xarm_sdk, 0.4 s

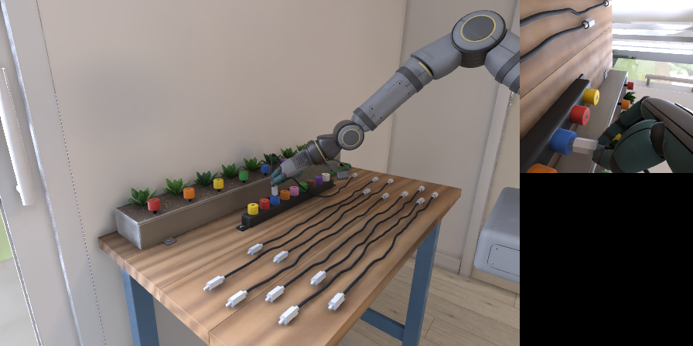R 615 185 86, 72 -8 -69, 17 98 6, 0, tips 10 34 103, 13 50 105, 6 37 55. Base. Camera 128 772 354, 65 -70 -30, -73 -68 -1
arm.set_servo_cartesian([615.1, 185.3, 85.9, 175.1, 46.3, 166.8])
arm.set_gripper_position(0)
arm.move_thumb(10.2, 34.5, 102.9)
arm.move_index(13.1, 50.0, 105.1)
arm.move_middle(5.8, 37.1, 54.8)
base.move(0.0, 0.0, 0.0)

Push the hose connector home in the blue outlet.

arm.set_servo_cartesian([615.1, 179.8, 67.4, 176.0, 45.6, 167.2])
arm.set_gripper_position(5)
arm.move_thumb(14.2, 46.0, 98.4)
arm.move_index(16.1, 33.1, 98.6)
arm.move_middle(5.8, 37.1, 53.8)
base.move(0.0, -0.1, 0.0)
